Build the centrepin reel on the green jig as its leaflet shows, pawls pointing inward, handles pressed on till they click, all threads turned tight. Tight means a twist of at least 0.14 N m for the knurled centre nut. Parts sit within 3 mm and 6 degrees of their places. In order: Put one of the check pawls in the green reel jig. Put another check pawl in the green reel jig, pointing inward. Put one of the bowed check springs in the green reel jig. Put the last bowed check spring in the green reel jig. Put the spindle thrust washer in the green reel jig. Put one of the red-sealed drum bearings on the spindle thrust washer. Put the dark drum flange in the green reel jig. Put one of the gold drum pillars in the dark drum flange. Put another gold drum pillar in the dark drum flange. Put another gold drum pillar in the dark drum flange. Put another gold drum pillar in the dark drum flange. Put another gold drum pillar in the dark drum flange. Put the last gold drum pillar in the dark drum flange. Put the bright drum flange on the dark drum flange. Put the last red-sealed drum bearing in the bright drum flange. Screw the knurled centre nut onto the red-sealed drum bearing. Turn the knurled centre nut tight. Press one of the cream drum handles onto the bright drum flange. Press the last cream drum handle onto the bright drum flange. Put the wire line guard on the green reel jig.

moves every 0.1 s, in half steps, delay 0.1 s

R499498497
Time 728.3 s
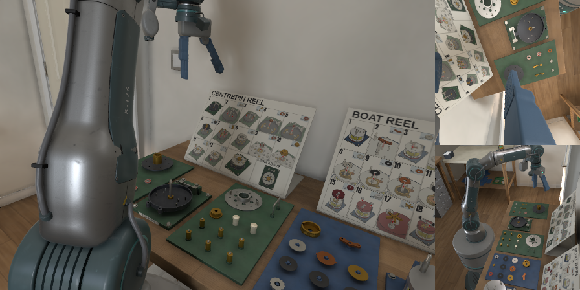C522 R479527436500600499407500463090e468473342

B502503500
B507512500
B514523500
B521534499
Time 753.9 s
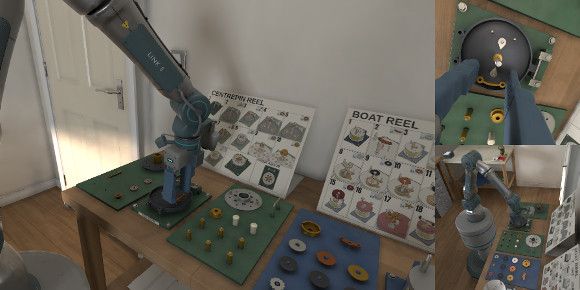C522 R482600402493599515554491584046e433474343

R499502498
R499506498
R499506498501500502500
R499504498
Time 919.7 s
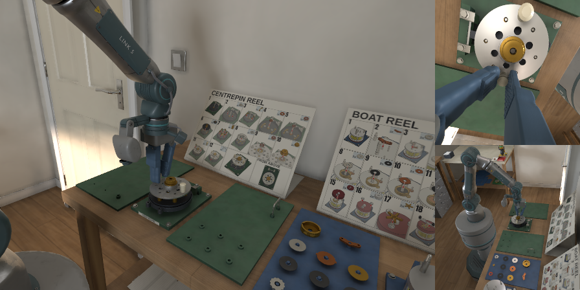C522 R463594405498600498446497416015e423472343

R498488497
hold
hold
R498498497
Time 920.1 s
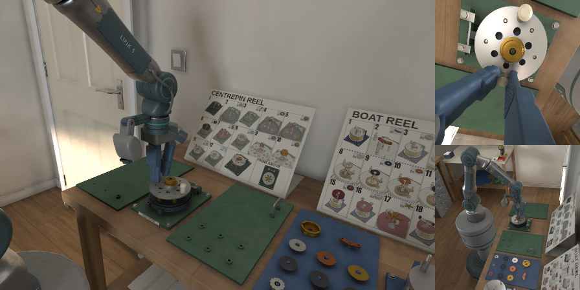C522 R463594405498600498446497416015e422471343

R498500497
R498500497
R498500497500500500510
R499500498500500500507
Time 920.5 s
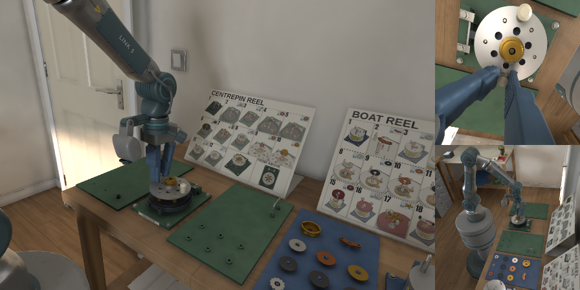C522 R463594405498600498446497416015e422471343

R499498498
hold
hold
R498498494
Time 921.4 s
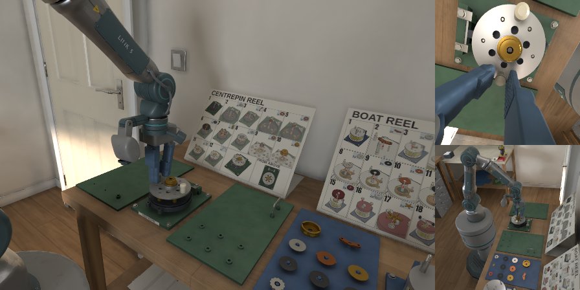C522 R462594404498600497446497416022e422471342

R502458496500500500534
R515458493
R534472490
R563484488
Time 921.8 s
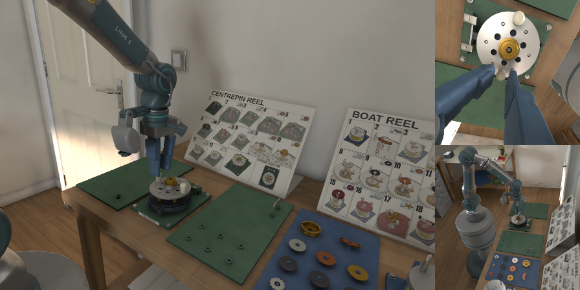C522 R464588404499600498446497416026e421470339

R583492485
R595498481
R599502479
R600504478501500497500
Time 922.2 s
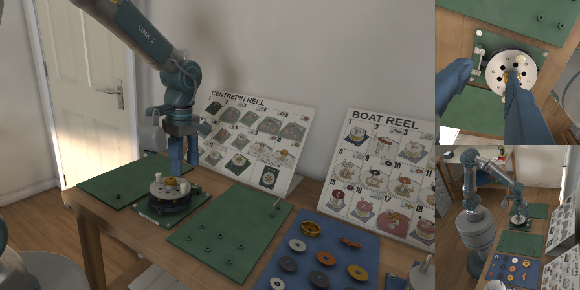C522 R481586401498600498446497416056e427472342

R599506479
R599508479
R600510481501500497500
R601512480
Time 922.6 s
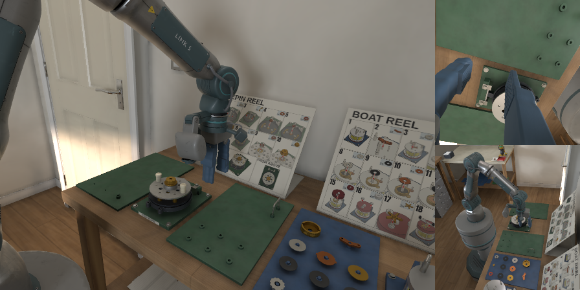C522 R502588397498600498446497416056e439476346

R600512481
R599514479
R597516480501500497500
R592518481
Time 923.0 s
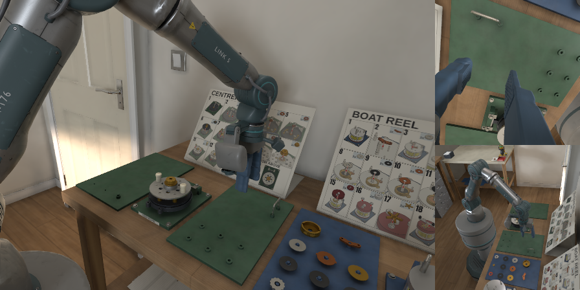C522 R522591394498600498446497416056e454483349

R585518483
R565516487503500498500
R541514490
R518506495
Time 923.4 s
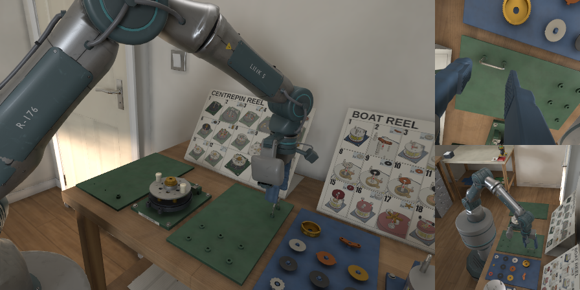C522 R543596390498600499446498416056e466492350

R503500498
R499496498499500498500
hold
R500500500
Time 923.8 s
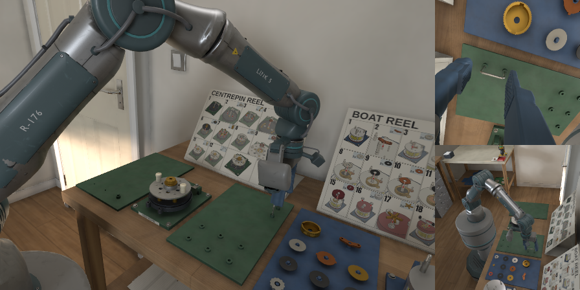C522 R545597389499600500446499416056e468493350

R497508499
R497516499
R499520498
R499520498
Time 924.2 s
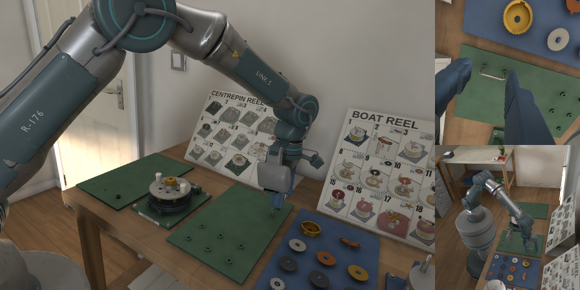C522 R545599390499600499446499416056e468494351

R498520497
R499518498
R500514500
R501508502
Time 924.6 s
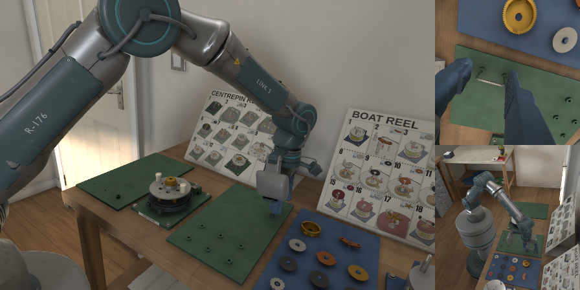C522 R545603390499600499446499416056e470495351

hold
hold
R499498498500502500489
hold
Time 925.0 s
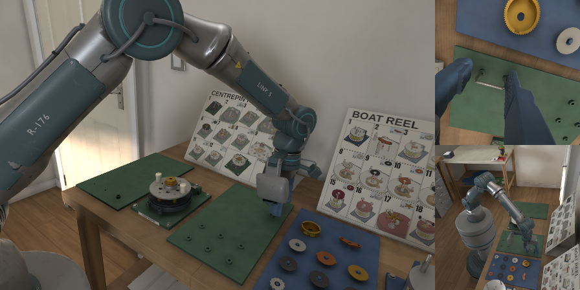C522 R545605390499600499446499416056e470496352

hold
hold
R499496498500500500496
hold
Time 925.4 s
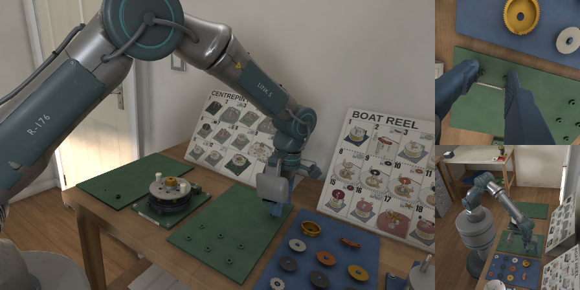C522 R545605390499600499445499416047e471496352

hold
hold
R497490499
R494480499
R484470498502506499500
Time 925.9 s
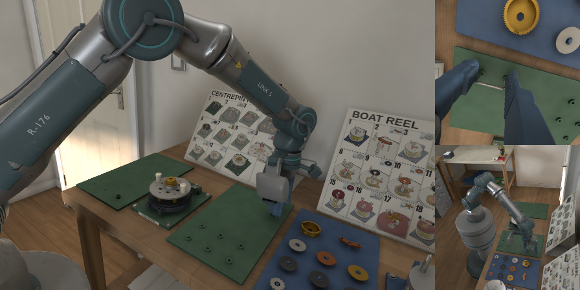C522 R545605390499600499445499416047e470496352

R467466498502516499500
R442460496500530500500
R420456497498540501500
R408456497500546500500
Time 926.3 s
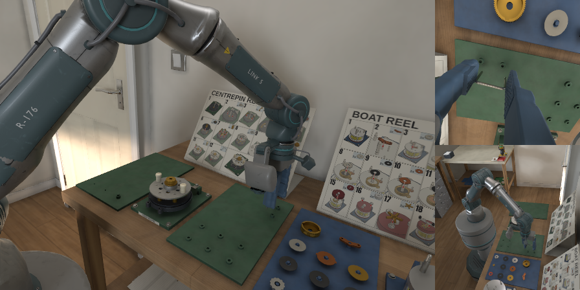C522 R539598390500600500435500424047e463489350

R402460496501550501500
R399464497500552503500
R398466497501552503500
R397470497499552502500
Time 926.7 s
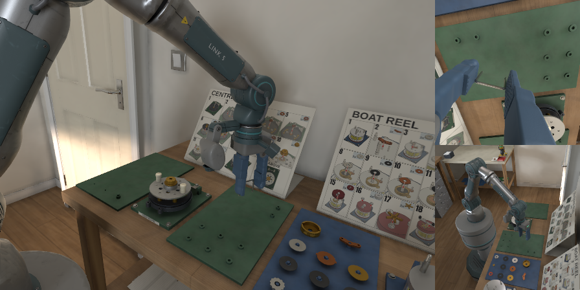C522 R518589389500600500412500452047e447479345

R398474497499554502500
R396478498501554502500
R395482496502554502500
R394488497500554502500
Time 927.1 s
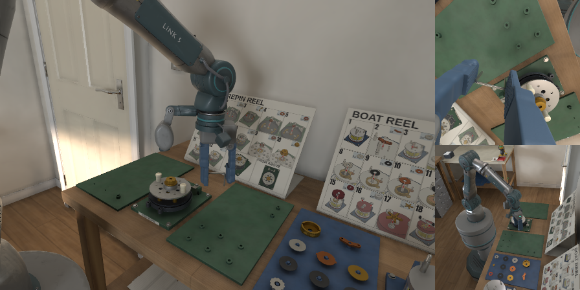C522 R496584389500600500400500491047e430472338

R394494498500554502500
R397506496500554502500
R401520496500550502500
R416540497501542502500
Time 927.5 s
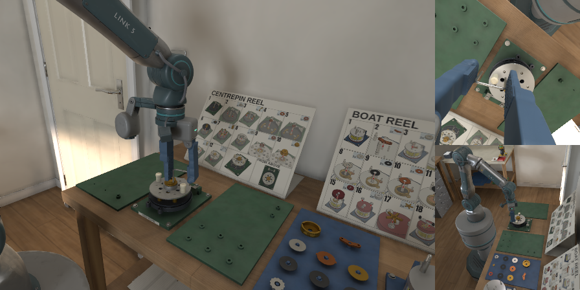C522 R473583389501600499405501532047e417469330

R436554498501532502500
R463552499501520502500
R485540498
R496522498
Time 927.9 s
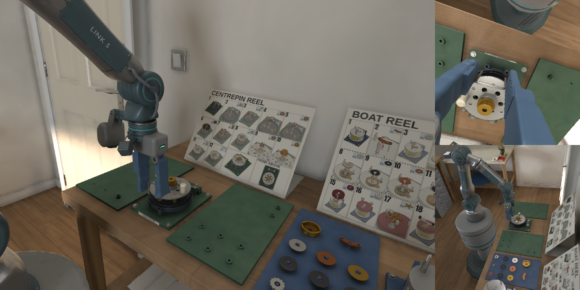C522 R459593389500600499416501554047e415469330

R499506498503500501500
hold
R498496497
hold
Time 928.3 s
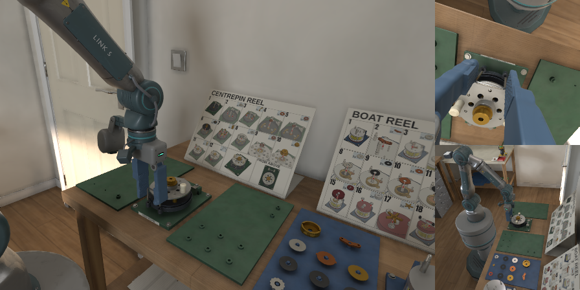C522 R459597388499600500416500555047e416469332

hold
R499500498
R501504497501500497500
R501506497
R499506498
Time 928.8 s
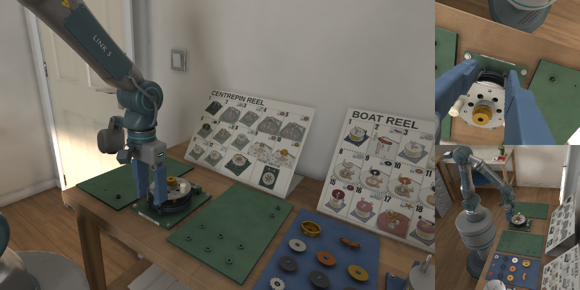C522 R459597388500600500416500555047e416469332

R498506497
R498504497
R499502498
R499502498
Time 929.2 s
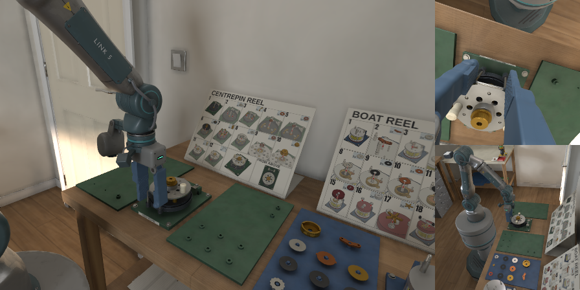C522 R459599388501600500416501555047e417469333

R499504498
R499506498
R499506498
hold
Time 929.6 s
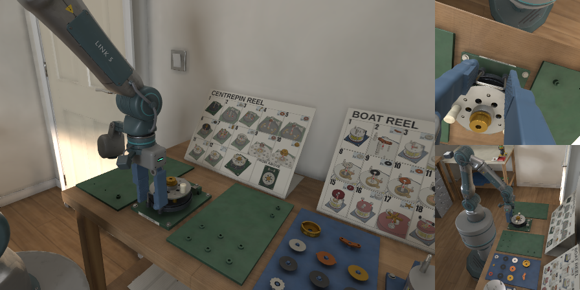C522 R459600388501600500416501555047e418469334

hold
hold
R499498498500500500510
R499498498500500500507
hold
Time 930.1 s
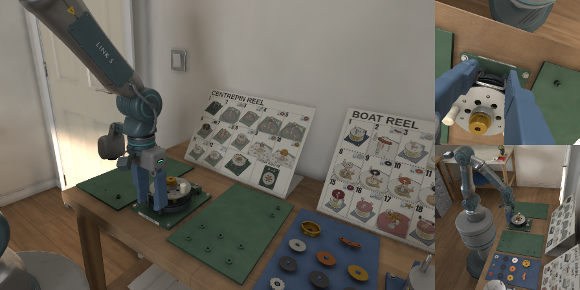C522 R459601388501600500416501555047e418469334

hold
R496498498
R494498499
hold
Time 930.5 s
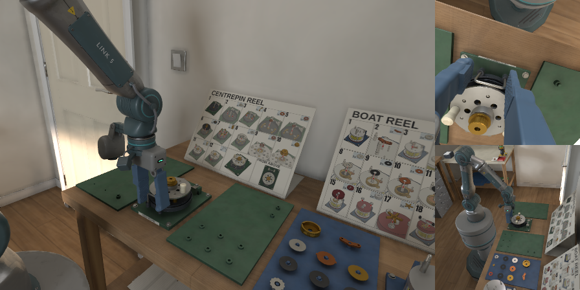C522 R459601389501600500416501555054e418469334

R497496499
hold
hold
hold
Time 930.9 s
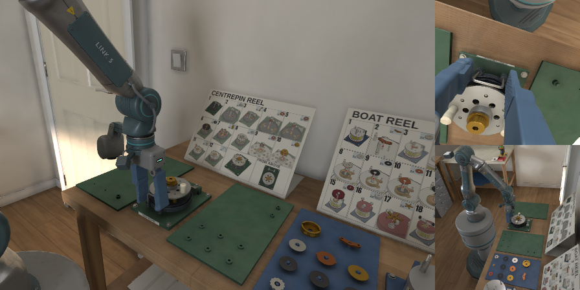C522 R458601389501600500416501555054e418469334

hold
hold
R499498496
hold
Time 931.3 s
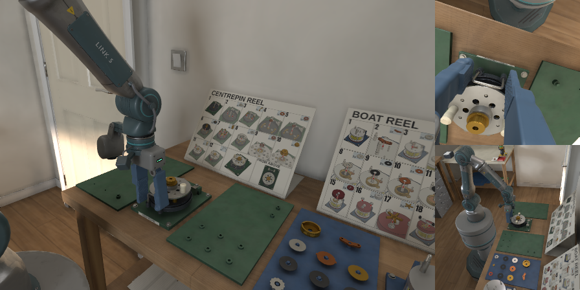C522 R458601389501600500416501555054e418469334

hold
hold
hold
hold
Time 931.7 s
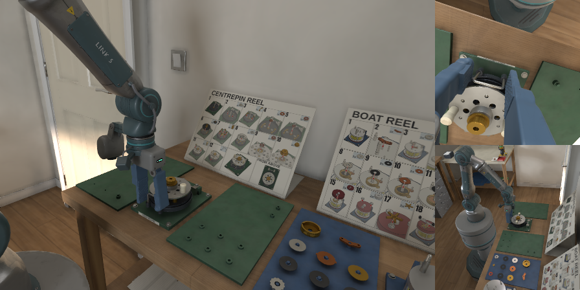C522 R459601389501600500416501555054e418469334

R498478497
R498456497500500500516
R496434493
R493424490
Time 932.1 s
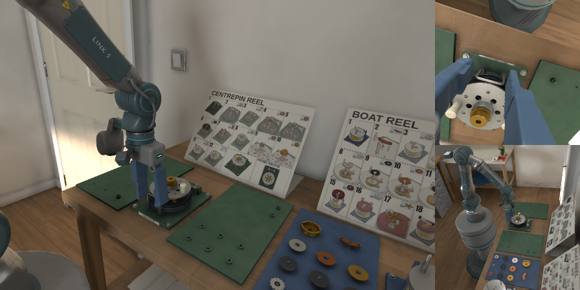C522 R458598389501600500416501555054e416469331

R490416481
R484416472
R481432472
R485454477
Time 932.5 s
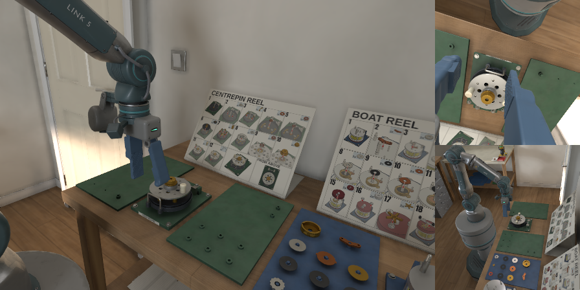C522 R456579385501600500416501555070e406468319

R491478487
hold
hold
hold
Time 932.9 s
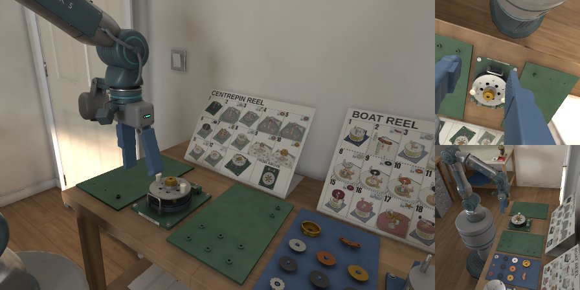C522 R454573382501600500416501555070e402468313

hold
hold
hold
hold
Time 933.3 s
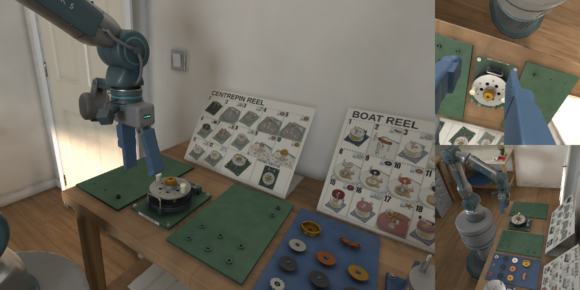C522 R454573382501600500416501555070e402468314

hold
hold
hold
hold
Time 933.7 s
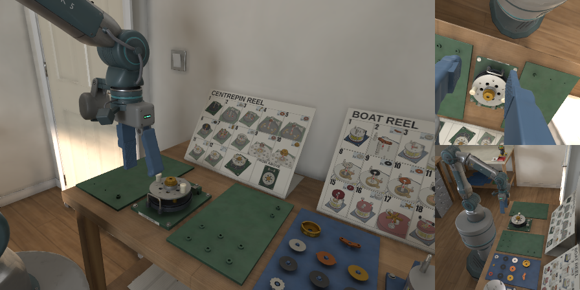C522 R454573382501600500416501555070e403468314

hold
hold
hold
hold
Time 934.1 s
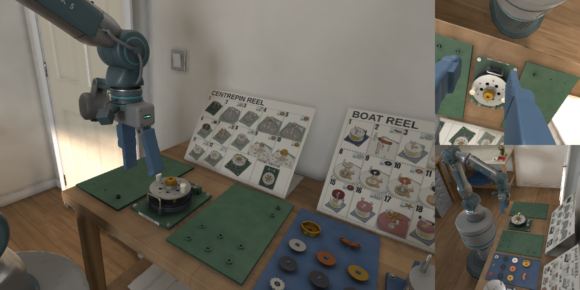C522 R454573382501600500416501555070e403468314

hold
hold
hold
hold
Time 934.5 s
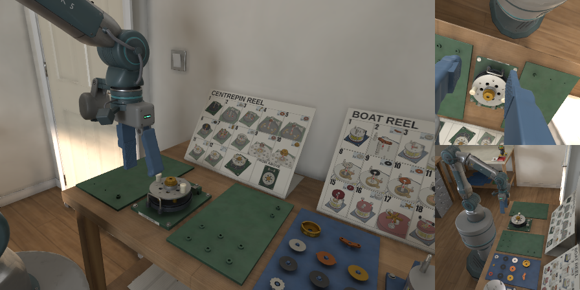C522 R454573382501600500416501555070e403468314

done
